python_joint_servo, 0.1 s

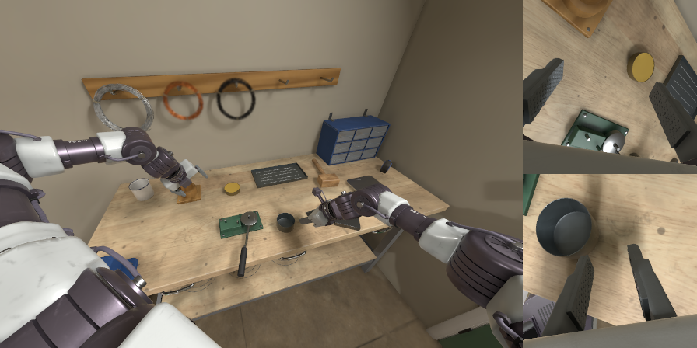R joints 80 7 -97 65 -43 5 -107, 618 114 53, 16 57 -81, 96 -28 0, 40. L joints -2 102 -10 112 -50 -16 -1, 468 553 167, 51 19 -84, 82 -39 41, 104. Torso joints 737. Camera 131 45 641, 69 39 -61, 49 -87 0
right.servo_j([1.391, 0.130, -1.696, 1.127, -0.755, 0.090, -1.868])
right.gripper.move(0.040)
left.servo_j([-0.036, 1.772, -0.166, 1.948, -0.875, -0.272, -0.010])
left.gripper.move(0.104)
torso.move(0.737)

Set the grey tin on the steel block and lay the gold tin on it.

right.servo_j([1.392, 0.139, -1.687, 1.183, -0.761, 0.053, -1.839])
left.servo_j([0.122, 1.839, -0.416, 1.957, -0.747, -0.243, -0.084])
